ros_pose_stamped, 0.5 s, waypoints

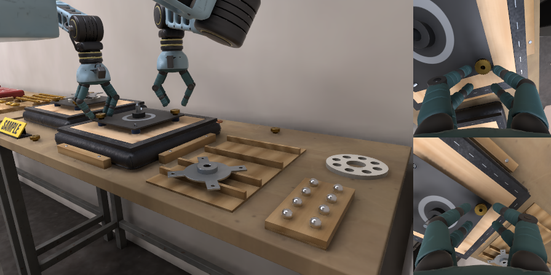R 423 -101 110, 0 0 -100, 57 -82 0, 36, tips 19 -26 131, 19 26 131, -19 26 131, -19 -26 131. L 289 70 84, 0 -1 -100, -95 32 0, 34, tips 19 25 131, 19 -25 131, -19 -24 131, -19 24 131. Base. Camera -182 -669 255, 76 58 -30, 60 -80 -3
right_pose: {position: {x: 0.4227, y: -0.1013, z: 0.1099}, orientation: {x: 0.955, y: 0.297, z: -0.001, w: 0.001}}
right_gripper: {position: 0.0358}
right_thumb: {thumb_x: 0.0188, thumb_y: -0.0261, thumb_z: 0.1310}
right_index: {index_x: 0.0186, index_y: 0.0259, index_z: 0.1309}
right_middle: {middle_x: -0.0186, middle_y: 0.0262, middle_z: 0.1310}
right_ring: {ring_x: -0.0186, ring_y: -0.0257, ring_z: 0.1308}
left_pose: {position: {x: 0.2888, y: 0.0700, z: 0.0842}, orientation: {x: 0.583, y: -0.812, z: 0.002, w: 0.003}}
left_gripper: {position: 0.0338}
left_thumb: {thumb_x: 0.0191, thumb_y: 0.0248, thumb_z: 0.1307}
left_index: {index_x: 0.0186, index_y: -0.0252, index_z: 0.1313}
left_middle: {middle_x: -0.0186, middle_y: -0.0241, middle_z: 0.1306}
left_ring: {ring_x: -0.0186, ring_y: 0.0243, ring_z: 0.1311}
base: {forward: 0.0000, left: 0.0000, turn_left: 0.000}

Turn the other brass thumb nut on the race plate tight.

right_pose: {position: {x: 0.4262, y: -0.1078, z: 0.1157}, orientation: {x: 0.760, y: 0.650, z: 0.000, w: 0.002}}
right_gripper: {position: 0.0359}
right_thumb: {thumb_x: 0.0188, thumb_y: -0.0263, thumb_z: 0.1311}
right_index: {index_x: 0.0186, index_y: 0.0258, index_z: 0.1315}
right_middle: {middle_x: -0.0186, middle_y: 0.0266, middle_z: 0.1312}
right_ring: {ring_x: -0.0186, ring_y: -0.0266, ring_z: 0.1311}
left_pose: {position: {x: 0.2887, y: 0.0700, z: 0.0843}, orientation: {x: 0.583, y: -0.812, z: 0.002, w: 0.004}}
left_thumb: {thumb_x: 0.0190, thumb_y: 0.0245, thumb_z: 0.1307}
left_index: {index_x: 0.0186, index_y: -0.0250, index_z: 0.1312}
left_middle: {middle_x: -0.0186, middle_y: -0.0240, middle_z: 0.1306}
left_ring: {ring_x: -0.0186, ring_y: 0.0239, ring_z: 0.1306}
base: {forward: -0.0001, left: 0.0000, turn_left: 0.000}
